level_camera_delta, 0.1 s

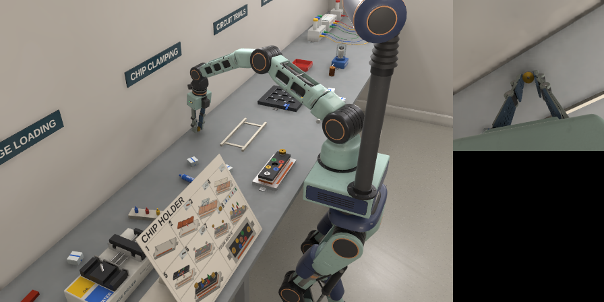R -170 970 1701, -12 99 12, 68 0 73, 27. Base. Camera 1011, -2 55 84, 100 4 0

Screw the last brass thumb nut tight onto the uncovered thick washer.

R518456501500490498494 B500500500
